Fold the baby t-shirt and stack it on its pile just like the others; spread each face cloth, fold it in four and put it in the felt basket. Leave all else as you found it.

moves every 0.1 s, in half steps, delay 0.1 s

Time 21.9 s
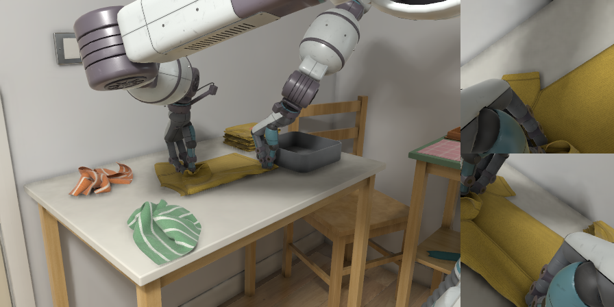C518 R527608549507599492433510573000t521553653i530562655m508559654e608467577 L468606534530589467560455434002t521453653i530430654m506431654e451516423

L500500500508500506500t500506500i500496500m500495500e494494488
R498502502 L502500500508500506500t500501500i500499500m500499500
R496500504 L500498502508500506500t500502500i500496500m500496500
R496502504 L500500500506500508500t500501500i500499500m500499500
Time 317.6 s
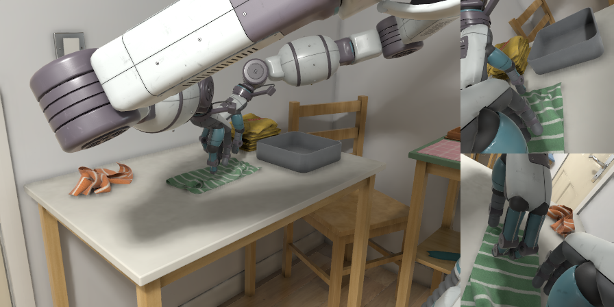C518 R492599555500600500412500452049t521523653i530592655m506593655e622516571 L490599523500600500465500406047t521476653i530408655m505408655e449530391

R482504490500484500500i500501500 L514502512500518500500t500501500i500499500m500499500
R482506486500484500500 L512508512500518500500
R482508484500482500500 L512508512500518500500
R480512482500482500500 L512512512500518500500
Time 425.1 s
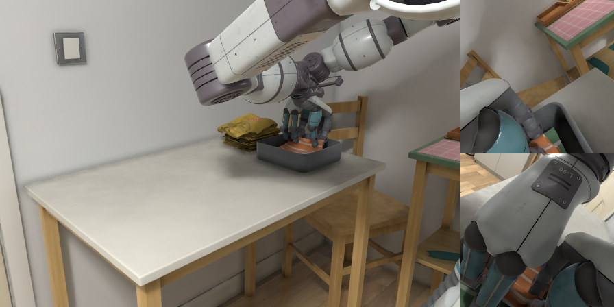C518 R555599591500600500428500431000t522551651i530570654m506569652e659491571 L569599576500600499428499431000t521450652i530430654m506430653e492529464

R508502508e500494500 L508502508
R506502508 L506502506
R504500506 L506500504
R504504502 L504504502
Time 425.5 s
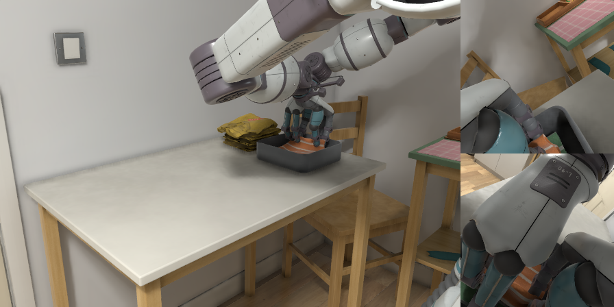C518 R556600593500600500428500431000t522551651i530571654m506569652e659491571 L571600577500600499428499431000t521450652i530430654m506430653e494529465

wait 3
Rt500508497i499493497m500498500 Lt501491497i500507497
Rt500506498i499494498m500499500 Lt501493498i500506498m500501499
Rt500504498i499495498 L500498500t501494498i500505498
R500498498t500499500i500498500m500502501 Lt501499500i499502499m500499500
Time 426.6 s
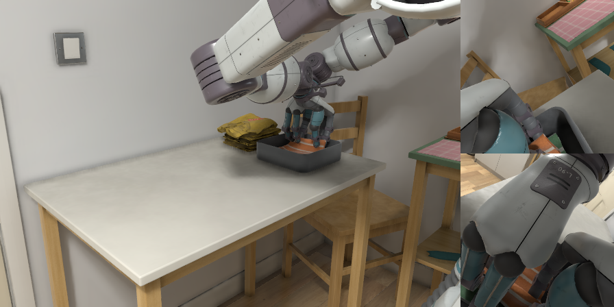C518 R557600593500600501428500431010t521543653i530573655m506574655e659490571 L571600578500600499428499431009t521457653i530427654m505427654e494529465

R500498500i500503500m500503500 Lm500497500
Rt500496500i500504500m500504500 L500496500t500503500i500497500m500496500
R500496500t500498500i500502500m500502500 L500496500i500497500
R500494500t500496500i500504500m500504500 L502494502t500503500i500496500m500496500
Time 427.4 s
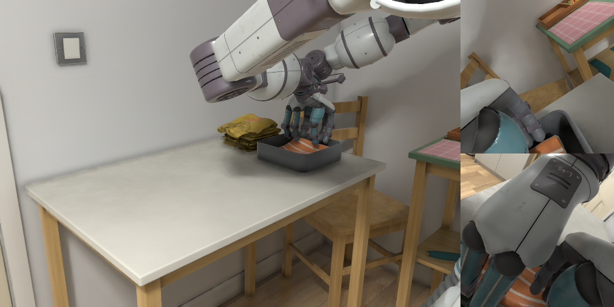C518 R557597593500600500428500431026t521535653i530581654m505581654e661490571 L571597578500600499428499431025t521464653i530419655m506418654e494528466

R502480502 L502480502t500503500i500497500m499499500
R500476502t501497500i500503500m500503500 L500476500
R496472500 L498472498t500503500i500497500m500498500e488482502
R494468498t500498500i500502500m500502500 L496466494e484478502
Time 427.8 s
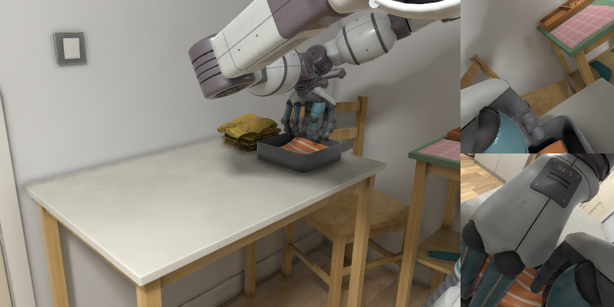C518 R557592593500600501428500431032t521532653i530584655m505584654e662488570 L571592578499600500428499431030t521467653i530416655m506416654e493525466

R492464498t500498500i500502500m500502500 L494464492t501503500i500498500m500498500e482480500
R492462498t500498500 L494460492
R490460498t500497500i500502500m500502500 L494460490t500502500i500498500m500498500
R488460498t500498500 L492460490
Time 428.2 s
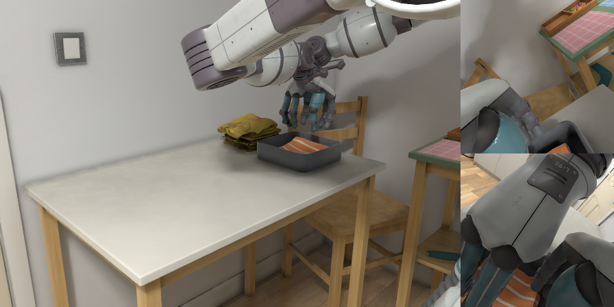C518 R555584593500600501428500431036t521530653i530586655m505586654e664486570 L570583576499600500428499431035t521470653i530414655m506414654e489522466

R486464498t500498500i500502500m500502500e498486502 L490464490t500502500i500498500m500497500
R486468498e496486502 L490468488i500498500m500498500
R482470496t500497500i500502500m500503500 L488474486t500503500i500497500m500497500
R478474494500502500500i500502500 L484476482
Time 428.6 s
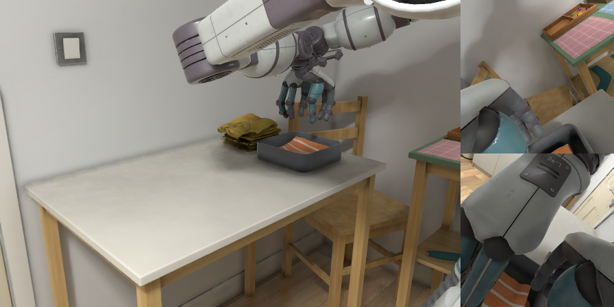C518 R552576593500600501428500431040t521528653i530588655m505588654e663483571 L568576574499600500428499431040t521472653i530412655m506411654e485518464

R472478493500504500500t500497500i500503500m500503500 L476480476500498498500t500503500i500497500m500498500
R462478493500504500500i500502500 L465480473500494500500
R452476489500506500500t500497500i500503500m500502500 L457480465498492500500t500503500i500498500m500498500e453488467
R444476487500508500500 L449480459498490500500m500498500e447486459
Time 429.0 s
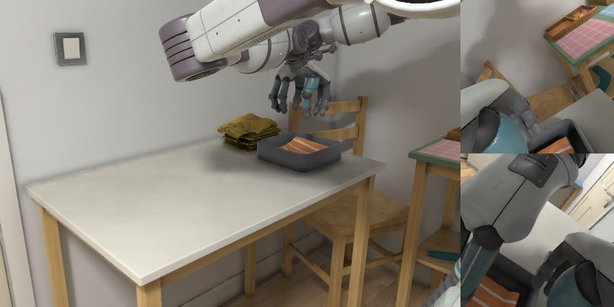C518 R544572591500600501425500433046t521525653i530591655m505591655e659483572 L561572568500600500430499428045t521475653i530409655m506409655e477517459

R438478485500510500500t500497500i500503500m500502500 L443480455500488498500t500503500i500498500m500497500e445490449
R432478483500512500500 L439480453500488498500i500498500
R432480483500512500500t500497500i500502500m500503500e456492513 L435482449500486500500t500503500i500497500m500497500
R428480483500512500500e452490513 L431484445498486500500
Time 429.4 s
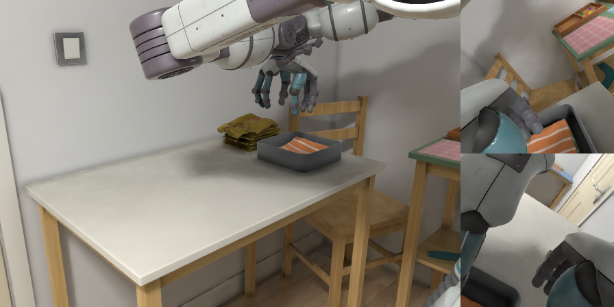C518 R530567587501600500420501440051t521522653i530594655m505593655e651482574 L549568558500600500438500422051t521477653i530406655m506406655e465515446

R424478483500512502500t501497500i500502500m500503500e452492511 L429484445498486500500t500503500i500497500m500497500
R424480481500512502500i500502500 L429484445500486500500
R426484481500512500500t500498500i500503500m501502500 L431486445500484500500t501503500i500497500m500498500
R428484481500514500500t500498500m501502500 L431486445498484500500m500498500
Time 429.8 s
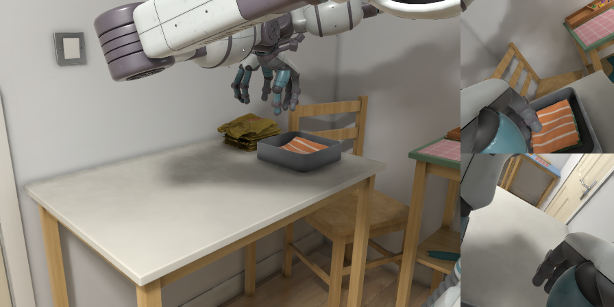C518 R514563584501600500415501447056t521520653i530596655m505596655e640481577 L534565546500600500447500415056t521480653i530403655m506403655e454514431

R430482483500514502500t500497500i500503500m500503500 L433486449498486500500t500503500i500498500m500498500e461486431
R434484483500512502500 L437488451500486500500m500498500e465486433
R438488485502510502500t500497500i500502500m500502500e452488505 L441490455500486500500t500503500i500498500m500498500e471490437
R444490485502510500500i500502500m500502500e456486503 L445492459498488500500i500498500m500498500e477492442
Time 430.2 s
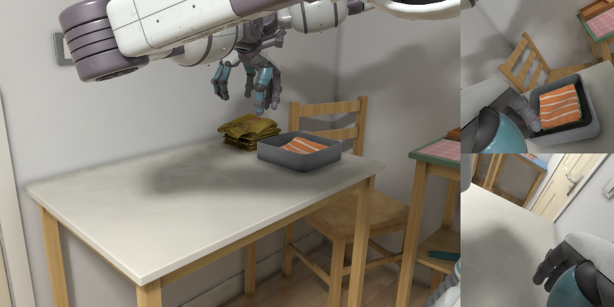C518 R500560580501600500411500455062t521517653i530599655m506599655e629479578 L520562535500600501456501410061t521483653i530401655m506401655e447512416

R452490489500508500500t500497500i500503500m500502500e462490501 L453492465498490500500t500502500i500497500m500497500e481492450
R460492491500506502500m500502500 L463494473500492500500t500502500e485492458
R470496493500506502500t500498500i500502500m500502500 L472498481500494500500t500502500i500497500m500498500
R480496494t500498500i500502500m500502500 L482498486500496500500t500503500m500498500
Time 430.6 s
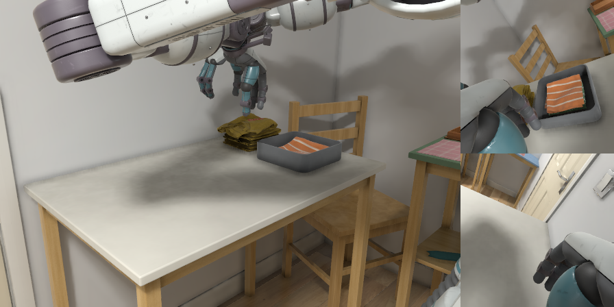C518 R491558578500600500408500460067t521514653i530602655m506602655e622478578 L511560529500600501462501407067t521485653i530399655m506398655e443510407

R490498498500502500500 L490498492t500502500
L496500496
hold
hold
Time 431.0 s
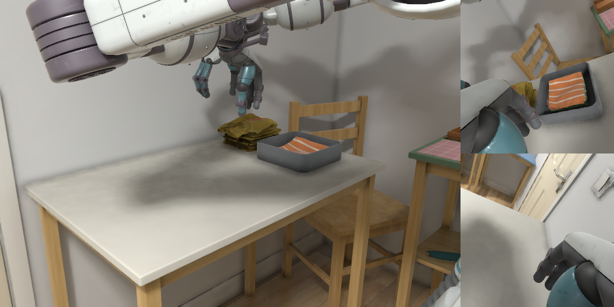C518 R489558578500600500408500461070t521513653i530603655m506603655e621478578 L510560528500600501463501407070t521487653i530397655m506397655e443510405

hold
R500498498t500497500i500502500m500503500 L498500496498498500500t500502500i500497500m500498500
R500498494500502500500t500499500i500501500m500502500 L494498490t500501500i500499500m500499500
R500498488500504500500t500496500i500504500m500504500 L488498484500496500500t500504500i500496500m500496500
R500498484500504500500t500499500i500501500m500501500 L482498476502492500500t500501500i500499500m500499500
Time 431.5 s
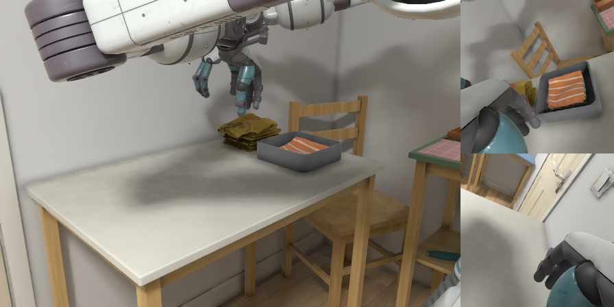C518 R489558577500600500407500462073t521511653i530605655m506605655e621477578 L509560526500600500464500407073t521489653i530395655m506395655e442510403

R498496480500506500500t500496500i500504500m500504500 L475496466500490500500t500504500i500496500m500496500
R498494476500508500500t500499500i500501500m500501500 L471494461500490500500t500501500i500499500m500499500
R497494472500508500500t500495500i500504500m500504500 L467494455500490500500t500504500i500496500m500496500
R499494470500508500500t500498500i500501500m500501500 L465494451500488500500t500501500i500499500m500499500
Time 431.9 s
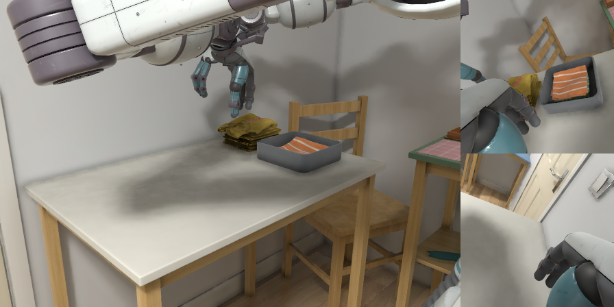C518 R489557572500600500406500467079t521508653i530608655m506608655e622476578 L503559518500600500472500404079t521491653i530392655m505392655e440510393

R499492466500510500500t500495500i500504500m500504500 L461492447500486500500t500504500i500496500m500496500e489486434
R499492464500512502500t500499500i500502500m500501500e504478500 L457494443498484500500t500501500i500499500m500499500e491484428
R497494462500512502500t500496500i500505500m500505500 L455494437498484500500t500505500i499496500m500496500e493486424
R497492460500512500500t500499500i500502500m500502500 L455494435498484500500t500502500i499499500m500499500e496486420
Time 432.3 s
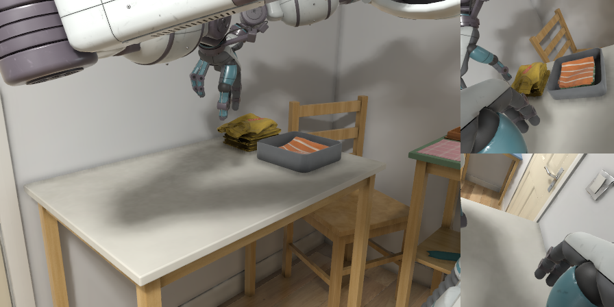C518 R489555564499600500403500475086t521505653i530611655m506611655e623472578 L494557506500600500483500402084t521494653i530389655m505389655e439507377

R499494458500512498500t500495500i500504500m500505500 L453494435498482500500t500505500i500496500m500496500e498486420
R497488460500512500500t500498500i500501500m500501500 L451490437500482500500t500501500i500499500m500499500e502482418
R497492460500512500500t500495500i500504500m500504500 L453494437500484500500t500504500i500496500m500495500
R497492462500512500500t501498500i500502500m500502500 L453492437498484500500t500501500i500499500m500498500
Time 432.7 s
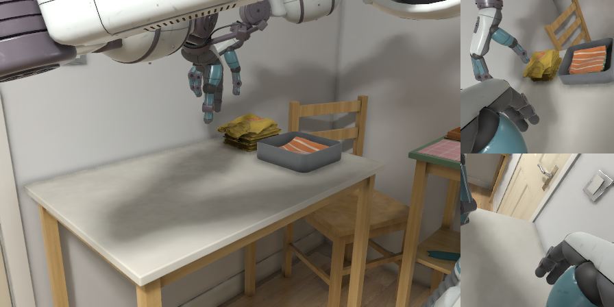C518 R488553556500600500401500484093t521501653i530615655m505615655e622469578 L484556492500600501495501400091t521498653i530386655m505386655e439504360

R497494462500510500500t501495500i500505500m500505500 L455492439498484500500t500505500i500495500m500495500
R497494462500510500500t500498500i500502500m500502500 L457494441498484500500t500502500i500498500m500499500
R497492464500510500500t500496500i500505500m500505500 L461494445500486500500t500505500i500496500m501496500
R499492468500510500500t500498500i499502500m500502500 L463494449500486500500t501501500i500499500m501498500
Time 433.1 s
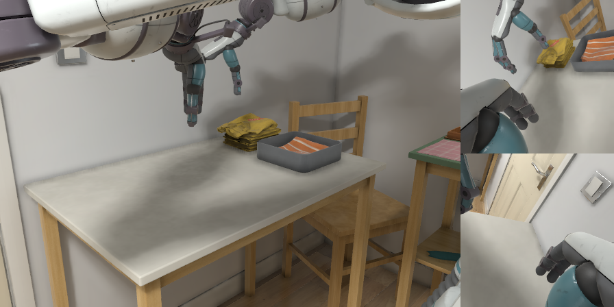C518 R488552548500600500400500492102t521497653i530619655m505619655e621467578 L475554480500600500507500400099t521502653i530382655m505383655e442500344

R499494472500508500500t500495500i499505500m500505500 L465494453498488500500t501504500i500495500m500495500e513476444
R500496474500508502500t500498500i500501500m500502500 L469494459498490500500t500501500i500498500m500498500e511476452
R500498480500506500500t500496500i500504500m500505500 L473496467500490500500t500505500i500496500m500495500
R500500484500506500500t500498500i500502500m500502500 L479500472500492500500t500502500i500499500m500499500
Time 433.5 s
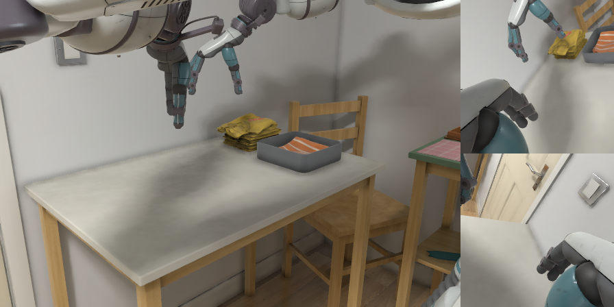C518 R488551542500600500400500498111t521492653i530624655m505623655e620467578 L468553470500600500515500401107t521506653i530378655m506378655e445496333

R498496488500504500500t500495499i500505499m500505500 L486496480t500504500i500496500m500496500
R500498492t500496499i500504499m500506500 L492498488498498500500t500506499i500494499m500493500
Rt500496499 Lt500506499i500494499
L498500500500498500500
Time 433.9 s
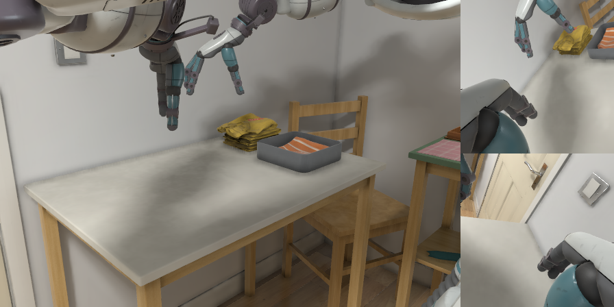C518 R487550540500600500400500499119t521487652i530629654m505630655e619467578 L466553467500600499517499402119t521512652i530371654m506371655e446495330

hold
hold
hold
hold
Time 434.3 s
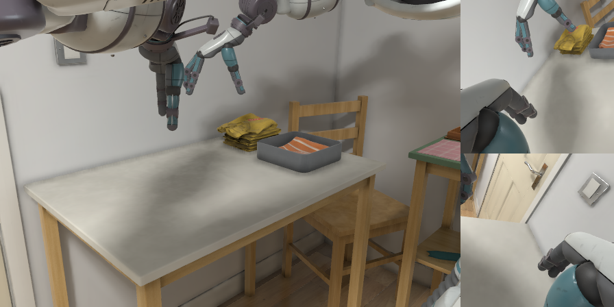C518 R487550540500600500400500499119t521486652i530630654m505630655e619467578 L466553467500600500518500402119t521513652i530372654m506370655e446495329

hold
hold
hold
hold
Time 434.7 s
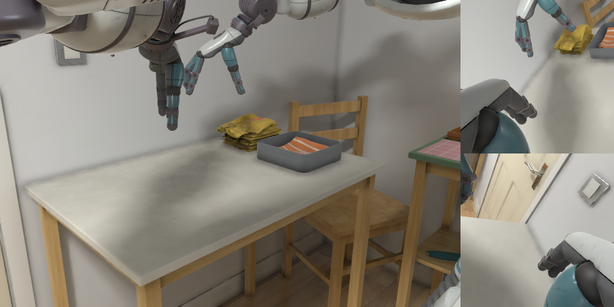C518 R487550540500600500400500499119t521486652i530630654m505630655e619467578 L466553467500600500518500402119t521513652i530372654m506370655e446495329

done
